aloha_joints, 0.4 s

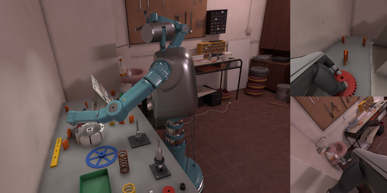R joints 47 132 14 127 -83 93 -13, 330 -432 566, 93 -9 -36, -24 -90 -38, 96, tips 15 -12 123, 21 106 124, 4 106 125. L joints 55 34 -43 52 99 -54 -14, 618 234 24, -15 -61 -77, -97 24 0, 10, tips 15 -28 124, 15 -63 125, 6 -44 72. Torso joints 299. Base. Camera -64 1157 624, 21 -90 -38, -98 -20 -7
[0.967, 0.597, -0.753, 0.900, 1.730, -0.937, -0.244, 0.11, 0.015, -0.028, 0.124, 0.015, -0.063, 0.125, 0.006, -0.044, 0.072, 0.825, 2.302, 0.246, 2.216, -1.455, 1.622, -0.223, 1.00, 0.015, -0.012, 0.123, 0.021, 0.106, 0.124, 0.004, 0.106, 0.125, 0.299, 0.000, 0.000, 0.000]

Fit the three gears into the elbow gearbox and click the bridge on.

[1.023, 0.631, -0.770, 1.002, 1.682, -0.964, -0.097, 0.00, 0.016, -0.045, 0.119, 0.017, -0.048, 0.120, 0.006, -0.044, 0.068, 0.826, 2.301, 0.245, 2.216, -1.455, 1.622, -0.223, 1.00, 0.015, -0.012, 0.123, 0.021, 0.106, 0.124, 0.004, 0.106, 0.125, 0.299, 0.000, 0.000, 0.000]
